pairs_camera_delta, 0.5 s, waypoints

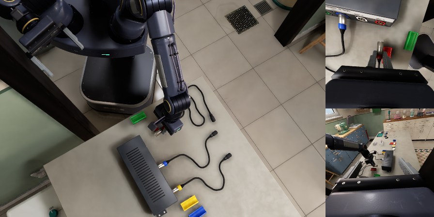R -290 -146 836, 71 70 8, -69 71 -17, 110. L 0 78 1101, -20 44 87, -59 -77 25, 18. Camera 1124, 0 -31 -95

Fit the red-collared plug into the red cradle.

R: position x=+0 y=+0 z=+0 | L: position x=+3 y=-30 z=+26 rotation rx=+0.1 ry=+0.3 rz=+1.1 grip=-18
